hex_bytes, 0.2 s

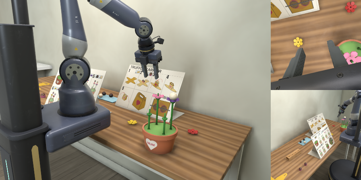R 77 184 928, 20 93 30, 82 0 -57, 46. Base. Camera 475, 1 27 96, 100 -2 0

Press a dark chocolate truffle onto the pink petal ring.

91C60788885580971A940800800800
